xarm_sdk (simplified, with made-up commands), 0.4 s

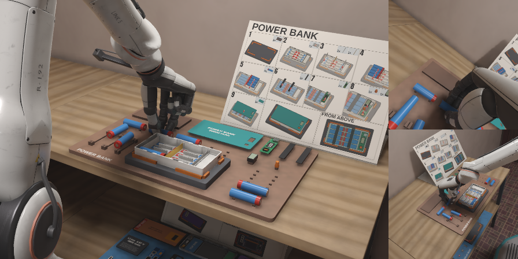R 670 52 31, 0 0 -100, 99 -16 0, 12, tips 21 49 176, 33 83 178, 9 83 177, -14 58 83, -30 58 75. Camera -298 -366 527, 86 29 -43, 34 -94 4
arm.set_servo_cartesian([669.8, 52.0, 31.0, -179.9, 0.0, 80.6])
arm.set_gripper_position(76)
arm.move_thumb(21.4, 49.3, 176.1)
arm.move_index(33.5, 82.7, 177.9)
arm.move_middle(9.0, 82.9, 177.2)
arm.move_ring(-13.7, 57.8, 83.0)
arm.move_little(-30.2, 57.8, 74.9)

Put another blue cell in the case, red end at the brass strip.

arm.set_servo_cartesian([649.2, 43.6, 62.3, -176.7, 1.2, 80.6])
arm.set_gripper_position(2)
arm.move_thumb(22.7, 66.2, 170.7)
arm.move_index(31.9, 73.7, 175.0)
arm.move_middle(7.9, 75.1, 173.7)
arm.move_ring(-14.6, 60.4, 79.7)
arm.move_little(-30.6, 59.6, 72.0)
